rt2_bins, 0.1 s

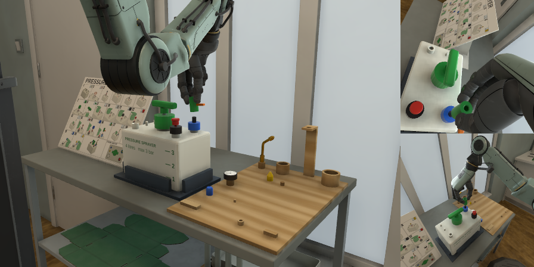R 211 490 249, 9 -15 -98, -52 84 -17, 15, tips 19 38 148, 31 72 150, 8 72 150, -14 51 68. Base. Camera 301 -458 385, -7 97 -24, 100 7 -1

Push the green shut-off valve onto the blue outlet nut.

0 128 128 126 129 131 127 253 128 128 128 128 128 128 128 128 128 128 128 128 128 128 128
